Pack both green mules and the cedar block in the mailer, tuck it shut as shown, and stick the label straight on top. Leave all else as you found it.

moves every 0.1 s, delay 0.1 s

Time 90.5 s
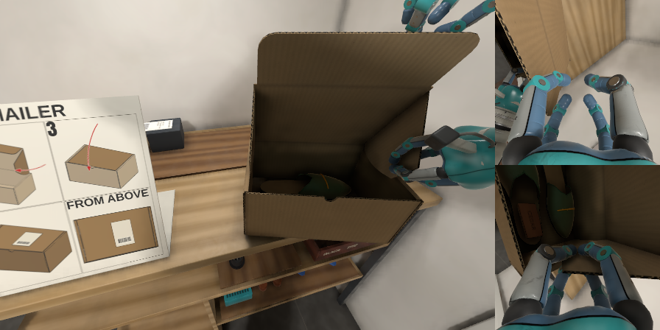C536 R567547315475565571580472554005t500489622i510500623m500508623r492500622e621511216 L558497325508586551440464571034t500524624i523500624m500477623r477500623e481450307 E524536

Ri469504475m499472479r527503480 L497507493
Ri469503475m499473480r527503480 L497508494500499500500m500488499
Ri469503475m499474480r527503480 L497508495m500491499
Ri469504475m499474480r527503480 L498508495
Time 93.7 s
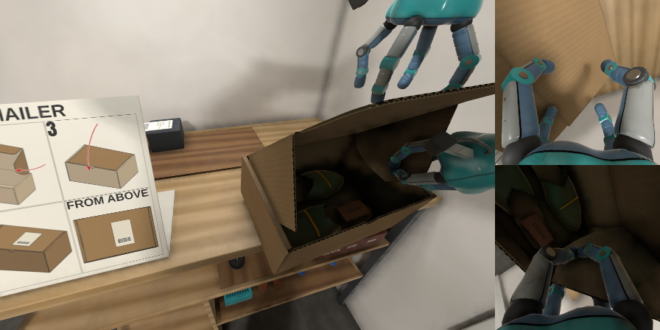C536 R567549315474566571580474554001t500493621i508500622m500507622r492500623e620512216 L553517322502600506437497578089t500547624i546500623m500445622r453500623e480465309 E524536

Ri472505477m497475481r530504474 L498514504495501503500m500506502
Rt499517488i472505478m497475481r529504475 L498515504496500504500m500510502
Rt499517487i472505477m497475481r529504475 L498515505496499504500m500515503
Rt500517488m500472477r528500477 L498516505496498504500m500520503
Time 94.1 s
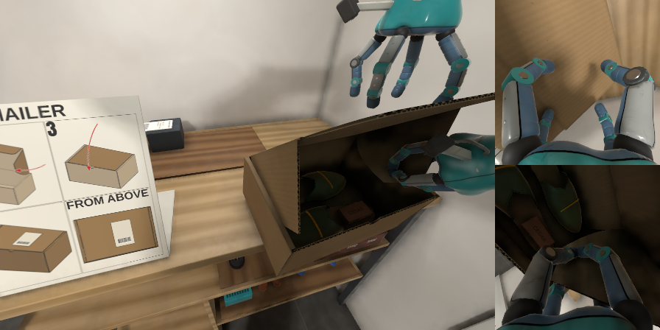C536 R567550315474566570580474554001t500492621i508500622m500507622r493500622e620512216 L553520323501600494437505578097t500547624i546500623m500437621r453500623e483468308 E524536

L498514503498498504500m500524503
Lm500527502
Lm500513500
Lm500505500
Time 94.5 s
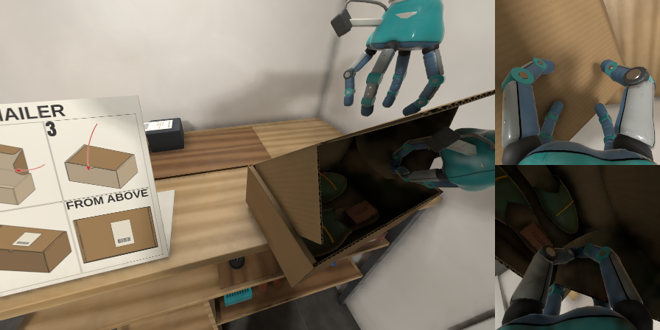C536 R567548315474565571580474554001t500493621i508500622m500507622r493500622e621512216 L553523325499599489435507576074t500547624i546500623m500460623r453500623e486470305 E524536

L499500499m500499501
Lm500494501
R499498501499500499500 L497496502m500491501
R498498503498500499500 L495491507m500489501
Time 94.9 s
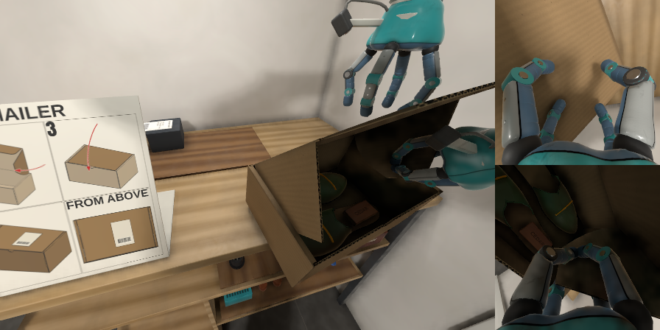C536 R567548315474565571580473554001t500493621i508500622m500507622r493500622e621511216 L553523325498600491435506576069t500547624i546500623m500465623r453500623e486470305 E524536

R498498505497500499500 L493488511m500488500
R498498505496500499500 L491486513m500490500
R497498505496500499500 L491485514m500496500
R497499507497500499500 L491485513m500499500
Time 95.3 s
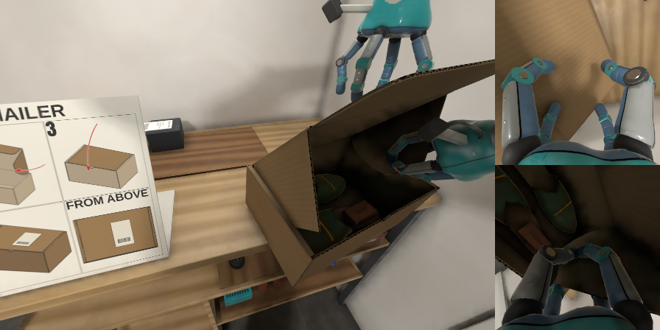C536 R567547318475569567579475556001t500493621i508500622m500507622r493500622e620509220 L549519330498600491436506576081t500547624i546500623m500453624r453500623e484468306 E524536

R496499508497500499500 L489485510
R496499508497500499500 L485484508
R496499509497500499500 L482483505
R496498509497500499500 L479482502
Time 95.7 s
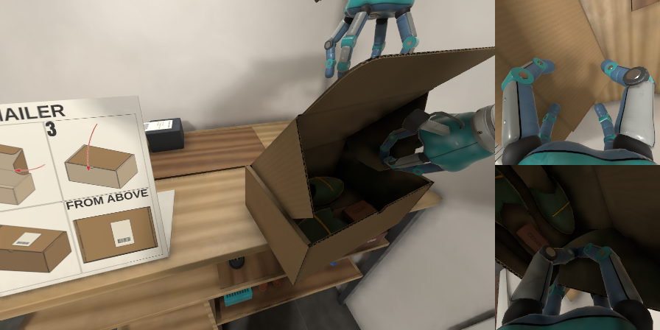C536 R566548322476573563579477557001t500493621i508500622m500507622r493500622e618508226 L544512335498600491435505576081t500547624i546500623m500453624r453500623e480464309 E524536

R497498509497500499500 L478483499
R497498509497500499500 L477483497
R498499508497500500500 L479485496502498500500
R499500507 L483488495504495501500
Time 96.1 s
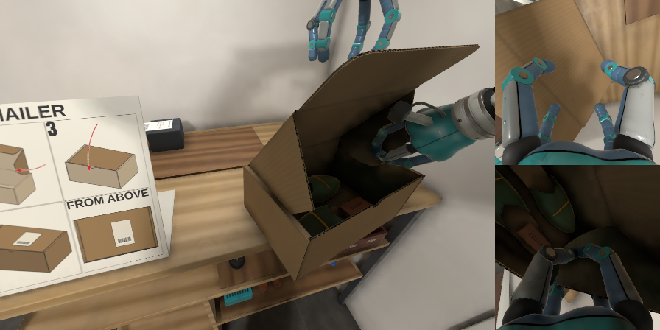C536 R564547325477577560578478558001t500493621i508500622m500507622r493500622e615506232 L536506335498600491435505576081t500547624i546500623m500453624r453500623e469461316 E524536

R499500505500501500500 L486491493505494501500
R499500504 L487492492506494501500
R499500503 L487493493506493501500
R499500502 L487493493506493501500
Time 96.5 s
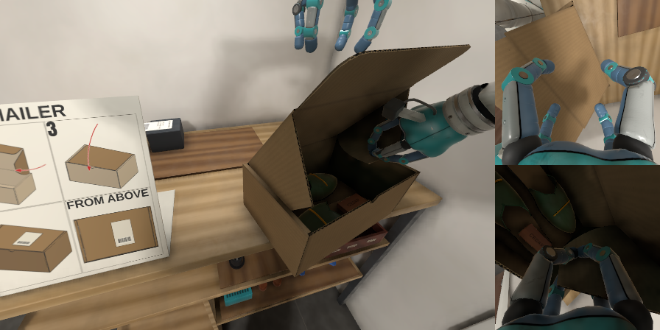C536 R564547328476577559578479559000t500493621i508500622m500507622r493500622e614505234 L529502332497600500428498570081t500547624i546500623m500453624r453500623e460459320 E524536

L488493492506493501500
L488493492505493502500
L487493492505493502500
Rt500515489r528501477 L488493493505493501500
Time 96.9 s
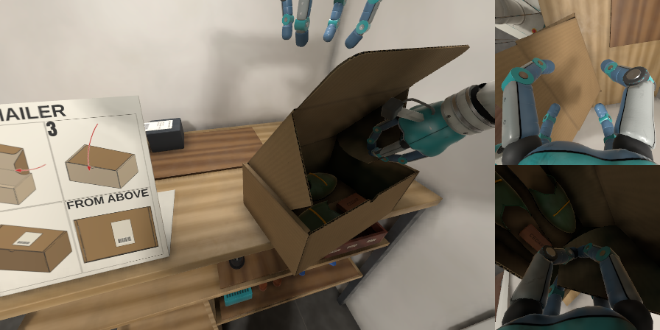C536 R564548328476577559578479559000t500493621i508500622m500507622r493500622e613505234 L523500329495600508421491561081t500547624i546500623m500453624r453500623e455456322 E524536

L491495495504495500500
hold
hold
L501500500
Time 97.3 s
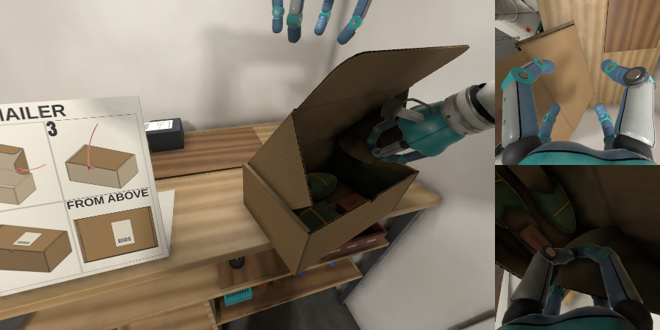C536 R564548328476577559578479559000t500493621i508500622m500507622r493500622e613505234 L520498328494599513418488556081t500547624i546500623m500453624r453500623e452454322 E524536

R502500501500499498500 L506507503500496500500
R504501501501497497500 L511515508499492499500
R505501501502496497500 L514519511499490499500
R505501500502496497500 L515521512499490499500
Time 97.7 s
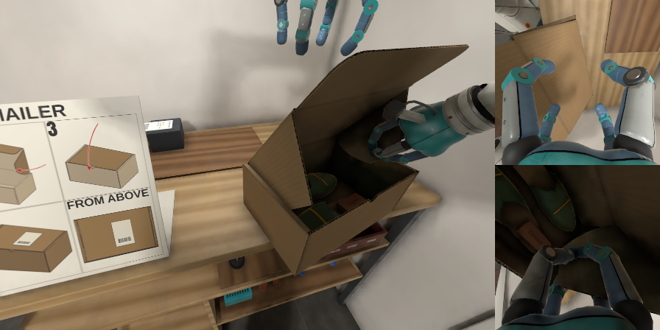C536 R565548329476577559576476561000t500493621i508500622m500507622r493500622e614505234 L523503330494599511414489549081t500547624i546500623m500453624r453500623e454456322 E524536

R505501500501496496500 L515521512499490498500
R505501501501496496500 L515521512500489498500
R505501501502496497500 L515520510500489498500
R505501501502496497500 L514519508500490499500
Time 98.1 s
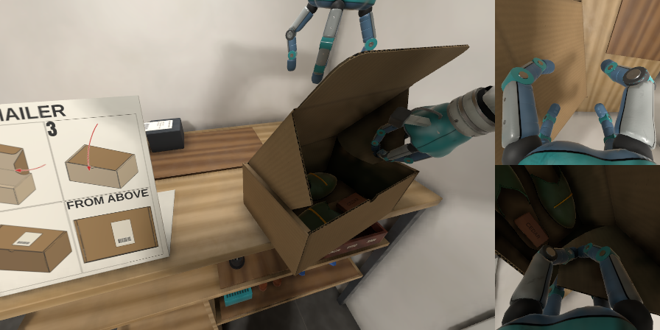C536 R567548329476577559570471566000t500493621i508500622m500507622r493500622e615504234 L530513335494599509407491535081t500547624i546500623m500453624r453500623e461462320 E524536

R505501501502496497500 L511516502500494499500
R505501501502496497500 L508512496500497499500
R505501501501496497500t500515490i471501477r528501477 L506508492
R505500501501496497500 L505506491
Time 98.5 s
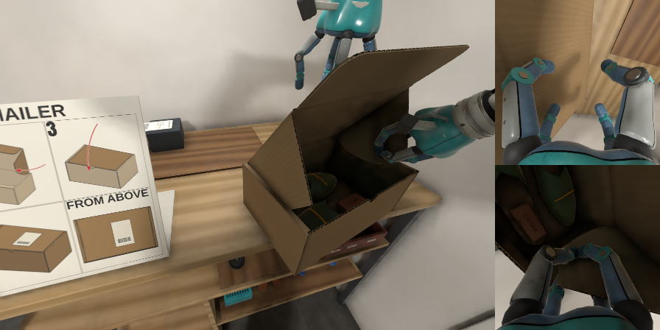C536 R569549329475576560563466569000t500493621i508500622m500507622r493500622e616503233 L535520336494599508404492527081t500547624i546500623m500453624r453500623e467466318 E524536

R505500501502496497500 L502503494
R505500501502497496500i471501477m500472476r528501476
R505500501502497496500i471501477r528501476
R505500501502496497500i471501477r528501476
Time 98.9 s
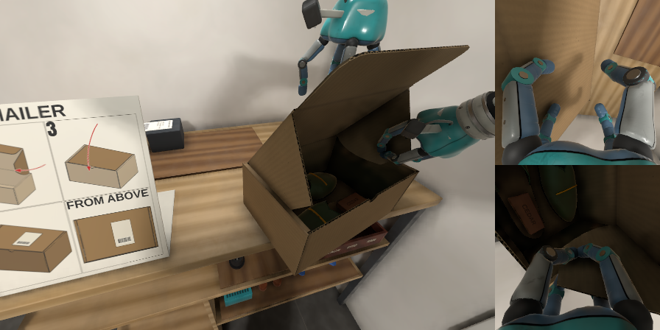C536 R571549330475576560557461573000t500493621i508500622m500507622r493500622e617502233 L536521334495599509404492527081t500547624i546500623m500453624r453500623e467467317 E524536

R505500501501496497500i471501477r528501476e502494501
R505500501501496497500i471501477r528501476
R505499502502496497500i471501477r528501476
R504499502502496497500i471501477r528501476
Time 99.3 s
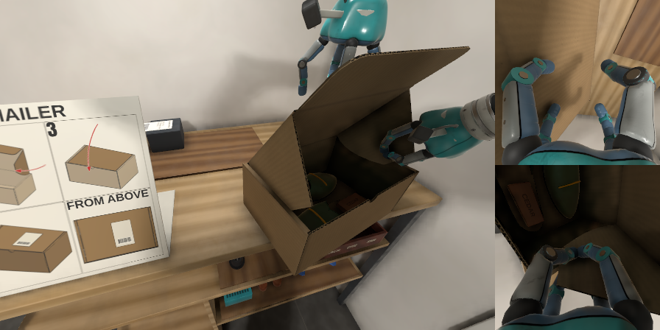C536 R573550331474575560549457575000t500493621i508500622m500507622r493500622e617500233 L536521334495599509404492527081t500547624i546500623m500453624r453500623e467467317 E524536

R504499502502497497500i471501477r528501476
R504499502501497497500i471501477r528501476
Ri471502476r528502476
Ri471502476r528502476
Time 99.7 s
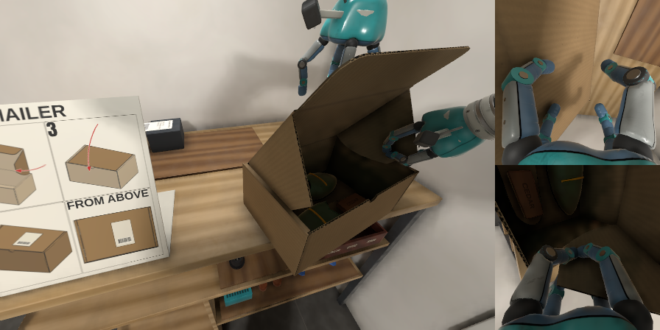C536 R575550331474575560543453577000t500493621i508500622m500507622r493500622e618499233 L536521334495599509404492527081t500547624i546500623m500453624r453500623e467467318 E524536

R500499500501501500500i471502476r528502476
Ri471502476r528502476
Rt500514490i471502476r528502476
Rt500511493i477501483m500478483r522501483
Rt500504498i491501495m500492495r508501495
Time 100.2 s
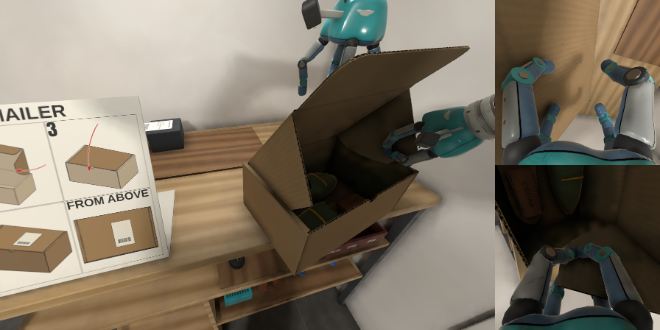C536 R575550331474575561543452577000t500493621i508500622m500507622r493500622e618499233 L536521334495599509404492527081t500547624i546500623m500453624r453500623e467467318 E524536

Rt500499500i501500500m500501500r499500500
Rt500498500i502500500m500502500r498500500
Rt500497500i503500500m500503500r497500500
Rt500496500i504500500m500504500r497500500
R499499499t500485501i515500500m500515500r485500500
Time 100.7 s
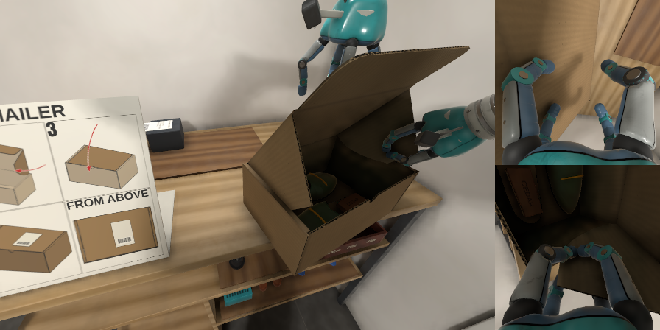C536 R575550332474575561543452577006t500491621i510500622m500510623r490500623e618499233 L536521334495599509404492527081t500547624i546500623m500453624r453500623e467467317 E524536

Rt500476501i525500500m500525499r474500499
Rt500476502i527500501m500527500r464500497 L500499499
Rt500483501i519500501r478500500
Rr490500500
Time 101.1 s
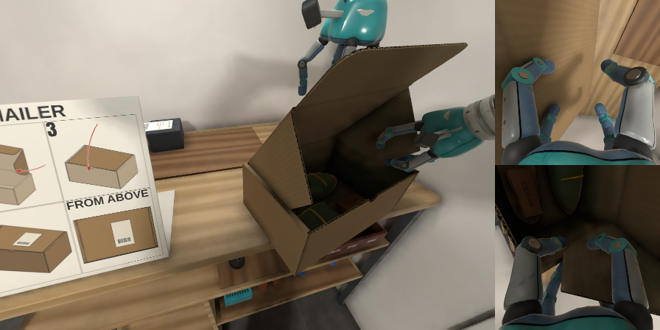C536 R575550332474575561543453577047t500469623i530500623m500529623r469500622e618499233 L536521334495599509404492527081t500547624i546500623m500453624r453500623e467467317 E524536

Rt500496500m500504500r500500501
Li501500500
Rr502500501
R501498498
R505497489501499501500
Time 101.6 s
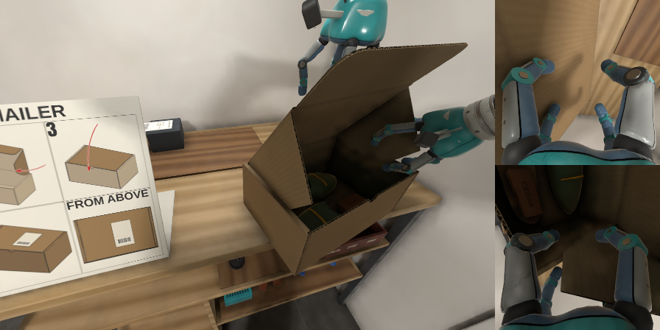C536 R575550331474575561543453577065t500461623i539500623m500539623r459500623e618499233 L536521334495599508404492527081t500547624i546500623m500453624r453500623e467467317 E524536

R510496480503499502500
R514496474505499502500
R514495472505498502500
R511495471505498503500
